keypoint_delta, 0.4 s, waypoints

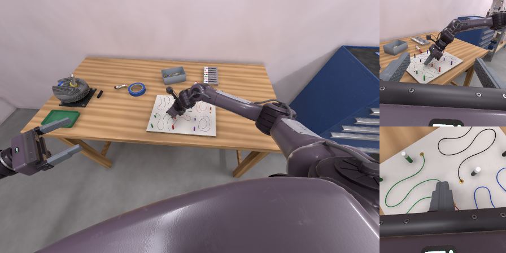R -111 616 505, -49 81 32, 54 0 84, 0. L -352 356 207, 78 7 62, 62 -1 -78, 110. Camera 660, 0 83 55, 100 0 0

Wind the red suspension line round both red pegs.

R552501514503499505504499504 L500500500500500500500500500
